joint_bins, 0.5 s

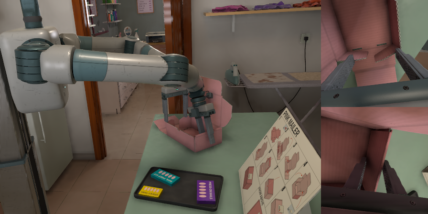R joints 84 11 -111 72 76 -80 46, 701 -118 38, 11 -31 -94, 32 -89 33, 40. L joints 84 26 -101 92 84 -76 -9, 624 108 84, 0 -1 -100, -97 -23 0, 103. Torso joints 798. Base. Camera 228 -1166 610, 23 92 -33, 96 -26 -6

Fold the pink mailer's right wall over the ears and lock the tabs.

139 139 118 158 110 144 85 139 128 128 128 128 128 128 128 206 128 128 128 128
